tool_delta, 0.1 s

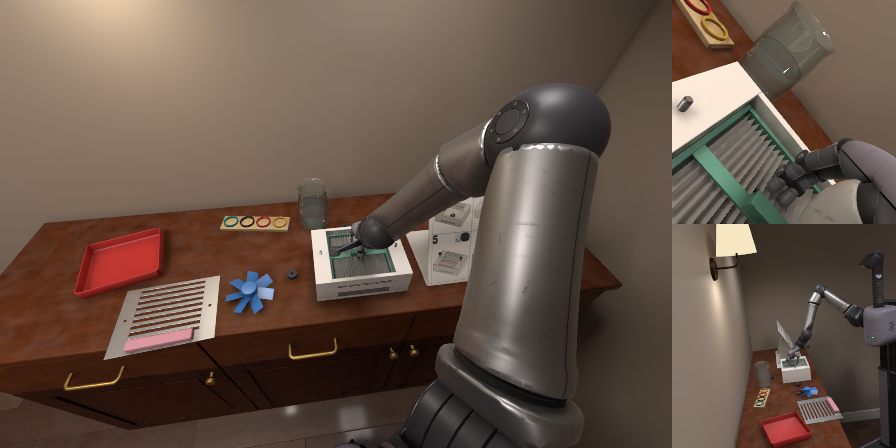R 55 550 443, 0 100 0, -12 0 99, 28, tips 12 19 104, 20 60 106, 5 59 105, -8 33 55. Base. Head -33 46. Camera 1486, 0 72 70, 100 0 0

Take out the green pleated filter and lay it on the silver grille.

R500500501500500500491t500505500i500494500m500495500r500500500
